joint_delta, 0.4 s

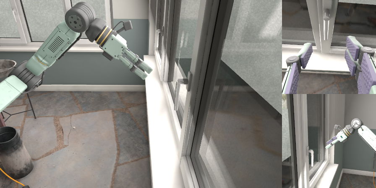R joints -84 93 49 102 94 81 -23, 746 265 1123, 77 -1 -64, 4 -100 5, 60. Torso joints 587. Camera 727 -340 1366, 1 87 -49, 100 -1 1

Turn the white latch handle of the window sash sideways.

R509471512469542438572500
